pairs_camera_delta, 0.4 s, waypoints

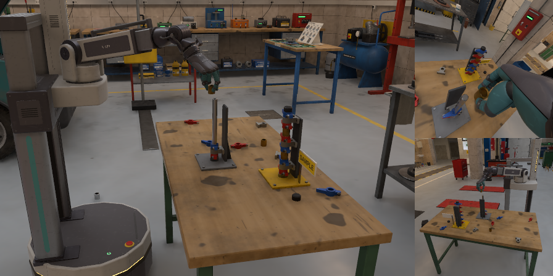R 14 -192 1449, 12 88 46, 76 22 -61, 19, tips 15 31 121, 24 65 123, 7 65 122, -8 28 65, -17 31 57. Base. Camera 637, 0 -94 -34

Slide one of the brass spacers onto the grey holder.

position x=-27 y=+4 z=-4 rotation rx=+0.1 ry=-1.7 rz=-0.6 grip=-15 thumb thumb_x=+2 thumb_y=+19 thumb_z=-7 index index_x=-2 index_y=-9 index_z=-2 middle middle_x=+0 middle_y=-10 middle_z=-4 ring ring_x=+0 ring_y=+0 ring_z=-1 little little_x=+0 little_y=+0 little_z=+1 | base forward=+0 left=+0 turn_left=+0.0
